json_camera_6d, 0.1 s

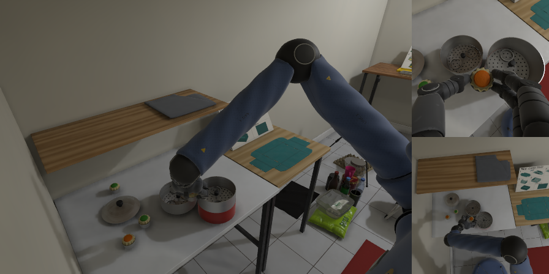R -61 226 989, 4 45 89, 100 -2 -4, 42, tips 0 -32 176, 15 32 178, -15 32 178. Base. Camera 851, -3 -87 -49
{"arm": {"position": [-0.061, 0.226, 0.989], "rotation": [0.003, -0.895, 0.446, 0.999, -0.016, -0.039], "gripper": 0.042, "thumb": [0.000, -0.032, 0.176], "index": [0.015, 0.032, 0.178], "middle": [-0.015, 0.032, 0.178]}, "base": [0.000, 0.000, 0.000]}

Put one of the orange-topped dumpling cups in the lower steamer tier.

{"arm": {"position": [-0.031, 0.191, 1.011], "rotation": [0.004, -0.895, 0.446, 0.999, -0.017, -0.042], "gripper": 0.027, "thumb": [0.000, -0.016, 0.171], "index": [0.015, 0.018, 0.174], "middle": [-0.015, 0.019, 0.175]}, "base": [0.000, 0.000, 0.000]}
